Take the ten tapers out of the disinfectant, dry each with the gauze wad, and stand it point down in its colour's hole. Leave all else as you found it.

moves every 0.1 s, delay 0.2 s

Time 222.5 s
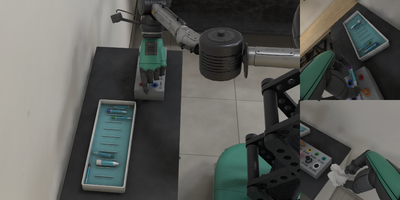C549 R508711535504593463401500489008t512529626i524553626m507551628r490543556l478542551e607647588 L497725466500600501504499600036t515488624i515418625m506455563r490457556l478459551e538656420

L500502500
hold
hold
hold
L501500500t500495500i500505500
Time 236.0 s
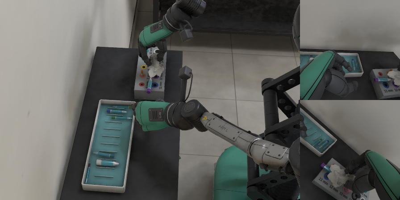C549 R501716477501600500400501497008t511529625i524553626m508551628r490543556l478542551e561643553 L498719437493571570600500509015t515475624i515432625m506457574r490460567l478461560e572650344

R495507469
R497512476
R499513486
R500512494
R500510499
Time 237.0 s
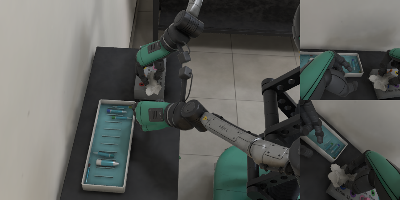C549 R499724465500600500400500496008t511529625i524553626m508551627r490543556l478542551e555648542 L498719437493571570600500509015t515475624i515432625m506457574r490460567l478461560e572650344

R492501500t506524493i497490496m497488493
R492501500t506527491i497489495m497486492
R492500500t506530490i497487495m498485492
R493499500t506532488i497487494m497484491
R495496500t507535486i496486493m496483490
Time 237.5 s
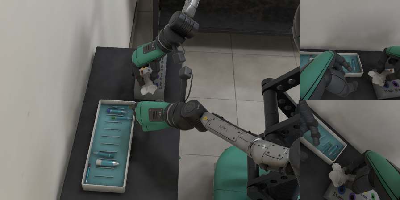C549 R496724465500600500400500496007t511529625i524552625m508550627r490543556l478542551e555648541 L498719437493571570600500509015t515475624i515432625m506457574r490460567l478461560e572650344

R498494500t508531489i496488495m496484491
R499492500t508522493i498493497m497488493
R500492501t508518495i499495498m498489494
R500492502
R501491505 L500500501
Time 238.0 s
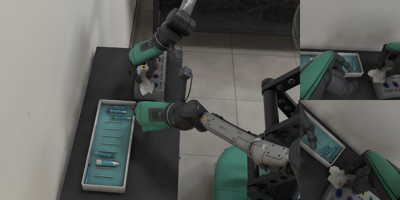C549 R494722465500600500400500496006t510530625i524552626m505551628r490543556l478542551e555648540 L498719437493571570600500509015t515475624i515432625m506457574r490460567l478461560e572650344

R502488512499500500500 L498501509500503500500
R503485520498500500500 L495501520500506500500
R506486532496499500500 L493503533500509500500
R508489542494499499500 L492504541500511500500
R510491549492499499500t504521494i497491497 L492506540500511500500
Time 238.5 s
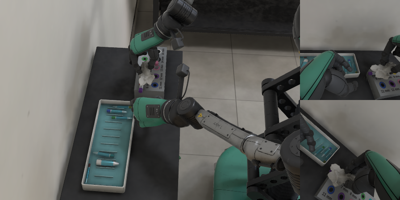C549 R495716471499600499400499496008t512529625i524554626m507551627r490543556l478542551e557645546 L497720442497571571600500504015t515475624i515432625m506457574r490460567l478461560e569650346

R511492551492499499500t504519495i498491497 L493507532500509500500
R512493551492498500500t504521494 L496507522500506500500
R511494550492498499500t504519494 L498504514500504500500
R511496550492498499500e544499535 L499502507
R511498551492499499500e543501529
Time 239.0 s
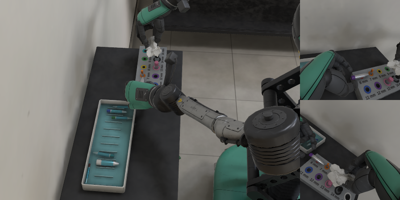C549 R500712496500599485400499493008t512529625i525553626m507551627r490543556l478542551e573644569 L494723459509571570599500488015t515475624i515432625m506457574r490460567l478461560e555650358

R511500551492499499500t504520495e543502525
R511502552492498499500
R510501551492498499500
R510502548493499499500
R508501537494499499500
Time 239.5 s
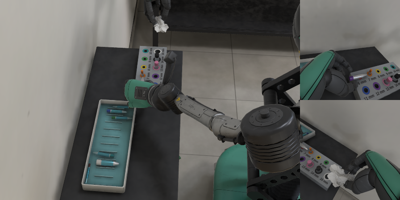C549 R506711521502595470400499491008t512529625i525553626m507551627r490543556l478542551e596645584 L494724460510571570599500487015t515475624i515432625m506457574r490460567l478461560e554651360

R506500525496499500500
R503500512
R501500504
hold
hold
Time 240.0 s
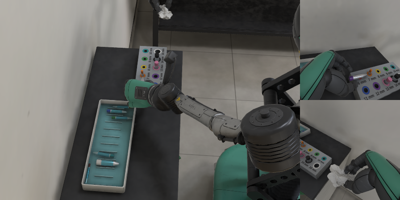C549 R509711535503593463401499489008t512529625i525553626m507551627r490543556l478542551e607647588 L494724460510571570599500487015t515475624i515432625m506457574r490460567l478461560e554651360

L499502500
L499505500
L498507500
L498508499
L499507499500499500500
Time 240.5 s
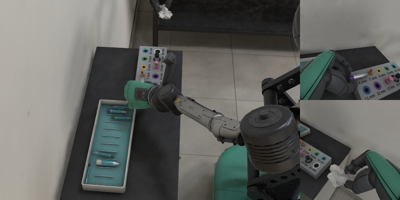C549 R509711535503593463401499489008t512529625i525553626m507551627r490543556l478542551e607647588 L494725460510571570599500487015t515475624i515432625m506457574r490460567l478461560e554651360

L500505500
L500504500
L500503500
hold
hold
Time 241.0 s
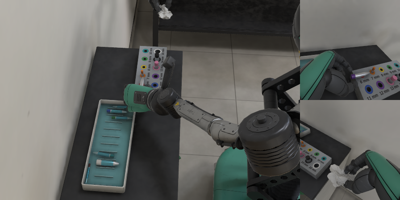C549 R509711535503593463401499489008t512529625i525553626m507551627r490543556l478542551e607647588 L493728460509571570599500487015t515475624i515432625m506457574r490460567l478461560e554654360

hold
Lt500495500i500505500
hold
Li500505500
Lt499496500i500505500
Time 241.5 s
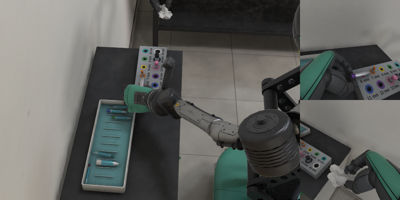C549 R509711535503593463401499489008t512529625i525553626m507551627r490543556l478542551e607647588 L493729460509571570599500488012t515472624i515435626m506457574r490460567l478461560e554655360

Li500505500
Lt500496500i501505500
Lt500496500i501506500
Lt500496500i500506500
Lt500497499i500504498r500500499
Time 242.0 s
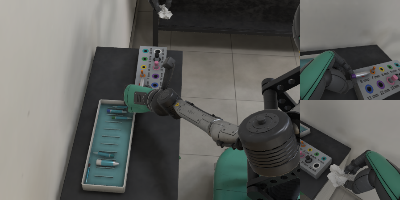C549 R509711535503593463401499489008t512529625i525553626m507551627r490543556l478542551e607647588 L493729460509571570599500488003t515467624i516442626m506457574r490460567l478461560e554655360

Lt501490497i502510496m500500498r500500497l501500498
Lt502484494i503515493m500500497
Lt502483494i503516494m500500497r500500497l501499497
Lt502483494i503517493m500500497r500500497
Lm500500497r500500497l501500497
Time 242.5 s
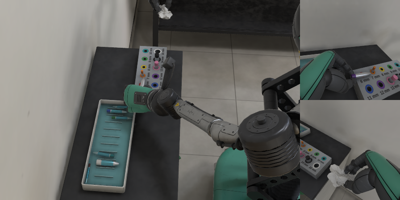C549 R509711535503593463401499489008t512529625i525553626m507551627r490543556l478542551e607647588 L493729460509571570599500488000t515465624i517444625m506457572r490460564l479461558e554655360

Lm500500497r500500497l500500498
Lm500500497r500500497l500500498
hold
Lt504484495m500500497r500499497l500499498
hold
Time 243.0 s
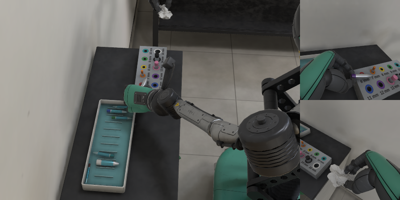C549 R509711535503593463401499489008t512529625i525553626m507551627r490543556l478542551e607647588 L493729460509571570599500488000t514465624i518444626m506457567r490460560l479460554e554655360

Lm500500497l500499498
hold
L500499500t504484494m500499498r500499499l500499498
L500498500
L500496500
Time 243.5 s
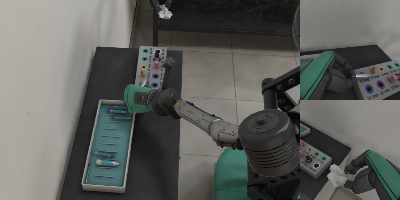C549 R509711535503593463401499489008t512529625i525553626m507551627r490543556l478542551e607647588 L493729460509571570599500488000t514465624i518444626m506457564r490459557l478459552e554655360

L500492500t505484495m500499500r499499499
L501487500499501501500e498484500
L501483501498502501500
L503481504493504501500
L504480508486509503500
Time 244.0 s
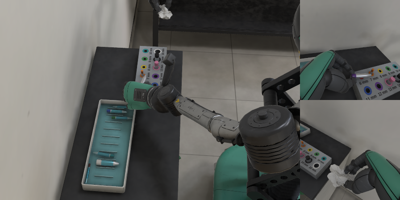C549 R509711535503593463401499489008t512529625i525553626m507551627r490543556l478542551e607647588 L493725460509571569599500487000t516465624i518444626m506455563r490458556l478458550e554652360

L506480510478513506500
L506482509473515508500e490428551
L507483508471516511500e497441547
L509484509470517513500e502455541
L511485510471517514500e503468535
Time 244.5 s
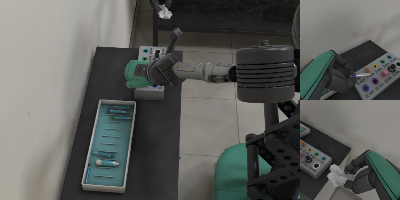C549 R508711535503593463401499489008t512529625i525553626m507551627r490543556l478542551e607647588 L495716462511591540595502468001t516465624i518444626m506455563r490458556l478458550e548625374

L512488509472517516500e502481526
L512489509473517518500e499493515
L511492508475517520500e495504509
L512495507477517521500e493510506
L512497507478517523500e490517504
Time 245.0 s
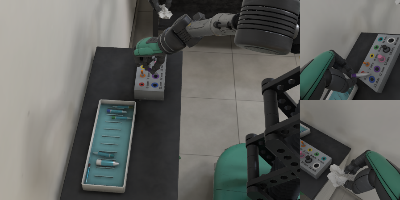C549 R509711535503593463401499489008t512529625i525553626m507551627r490543556l478542551e607647588 L500710464488599491580504440001t516465624i518444626m506455563r490458556l478458550e549611389

L512497506480518523500e489522502
L511497506483519523500e489526496
L511498507488522520500e492529488
L511501510494526514500e497525478
L509502512497531508500e503523467
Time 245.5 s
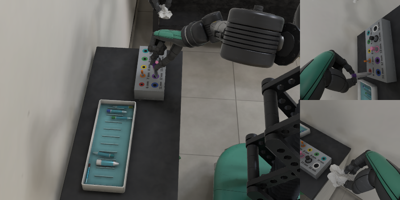C549 R509711535503593463401499489008t512529625i525553626m507551627r490543556l478542551e607647588 L504707467444577471553506415001t516465624i518444626m506455563r490458556l478458550e544619391

Re500498500 L509502514499534504500t504483494r500499500
L508504513500531501500
L506506511501524500500
L504513506501516498500
L501514503
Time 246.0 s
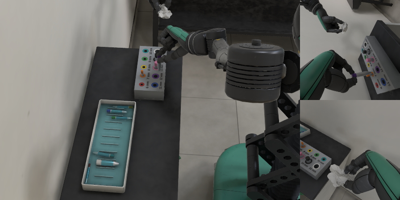C549 R508711535503593463401499489008t512529625i525553626m507551627r490543556l478542551e607647588 L508708475428569503502506400001t517465624i518444626m506455563r490457556l478458550e545628379

L499513500500502499500
L500510500
L500505500
L501502500
hold
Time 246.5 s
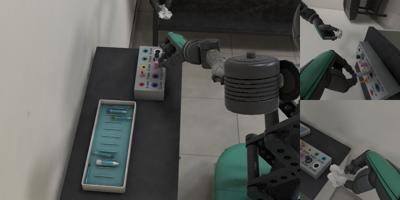C549 R508711535503593463401499489008t512529625i525553626m507551627r490543556l478542551e607647588 L509714476430570510492507401001t518465624i518444626m506455563r490457556l478458550e544634377

L500500500
hold
L499500500500500501500
L498499500499500503500
L496499500498500504500
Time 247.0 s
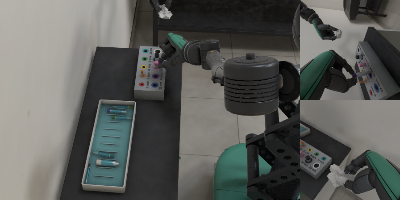C549 R509711535503593463401499489008t512529625i525553626m507551627r490543556l478542551e607647588 L509715477430570510492507401001t518465624i518444626m506455563r490457556l478458550e544634377

L495500501497500505500
L495501501497499505500
L496501502
L496501502
L496502502
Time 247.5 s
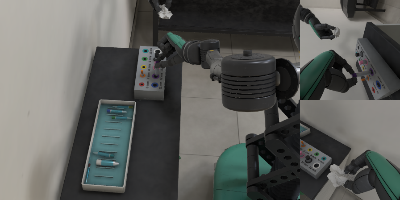C549 R509711535503593463401499489008t512529625i525553626m507551627r490543556l478542551e607647588 L506715477425565507493502400001t518465624i518444626m506455563r490457556l478458550e543635379

L497503502
L497503501
L498503501
L500504500
L501505500
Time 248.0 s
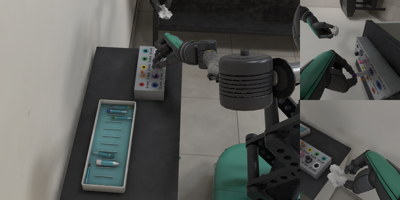C549 R509711535503593463401499489008t512529625i525553626m507551627r490543556l478542551e607647588 L504716478425565507493502400001t518465624i518444626m506455563r490457556l478458550e543636380

L501505499
L501505499
L501506499
L500506499
L500506500t502483494
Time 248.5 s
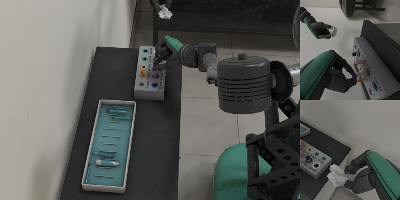C549 R509711535503593463401499489008t512529625i525553626m507551627r490543556l478542551e607647588 L505719478425565507493502400001t518465624i518444626m506455563r490457556l478458550e542638380

L500506500
L500506500
L500505500
L500505500
L500506500
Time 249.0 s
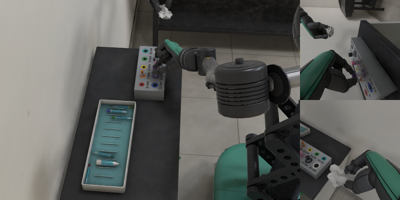C549 R509711535503593463401499489008t512529625i525553626m507551627r490543556l478542551e607647588 L505722478425565507493502400001t518465624i518444626m506455563r490457556l478458550e542641380

L500505500
hold
hold
hold
Lt501490497i500511496
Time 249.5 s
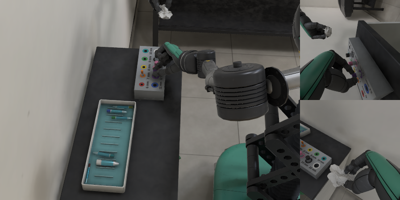C549 R509711535503593463401499489008t512529625i525553626m507551627r490543556l478542551e607647588 L505724478425565507492502400001t518465624i518444626m506455563r490457556l478458550e542643381

L499501500t500498500i500502500
Lt500501500i500499500
Lt501501500i501499500
L500500500t500502499i500498499
Lt500502500i500498500
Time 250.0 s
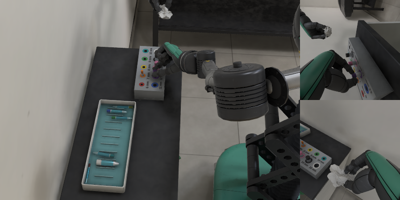C549 R509711535503593463401499489008t512529625i525553626m507551627r490543556l478542551e607647588 L505724478424565507492502400003t517467625i518442626m506455563r490457556l478458550e542643381

Lt499505500i499493500m500501503r500502502l500501502
Lt498504500i498494500m500500506r500503504l500501503
Lt498502500m500500506r500502507l501502506
Li498499500m500500506l501501503
L500498500m500500502r500500504
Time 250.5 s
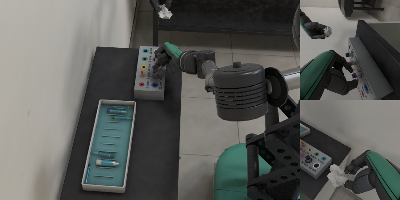C549 R509711535503593463401499489008t512529625i525553626m507551627r490543556l478542551e607647588 L505724478424565507492502400011t516472624i517436626m506455567r490459559l478459553e542643381

L500492500m500500502l500500502
L501485500m500500502r500500502l500500503
L503479500r500500502l500500502e502481499
L505477499m500500502l500500502e503479499
Re500499500 L506477499r500500501e505480497
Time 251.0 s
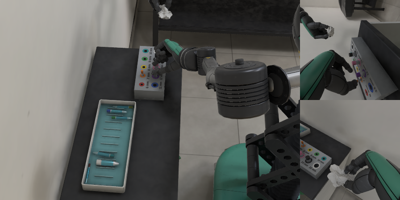C549 R509711535503593463401499489008t512529625i525553626m507551627r490543556l478542551e607647588 L505720478424565507492502400011t516471625i515435626m507456572r490460565l478460558e542641380

L505480499m500501501e504485497
L502487500l501501501e503490499
Le500498501
R500501500 L500501500
hold
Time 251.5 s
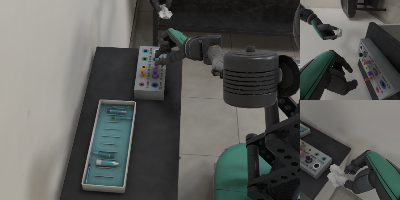C549 R509711535503593463401499489008t512529625i525553626m507551627r490543556l478542551e607646588 L507712477424565507493502400010t516471625i515435626m507457574r490460566l478461560e544632379

hold
hold
L501500500
hold
hold
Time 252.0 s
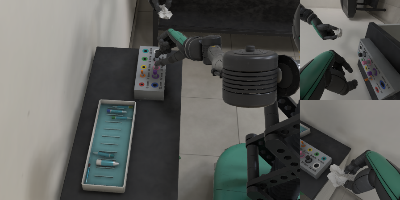C549 R509711535503593463401499489008t512529625i525553626m507551627r490543556l478542551e607647588 L507712477424565507493502400010t516471625i515435626m507457574r490460566l479461560e544632379

hold
L497500494500496498500t500504500i500496500
L492501485500491495500t500509500i500491500e503502493
L485503473501483490500t500514500i500486500e505505484
L480505463501477487500t500517500i500483500e507508481
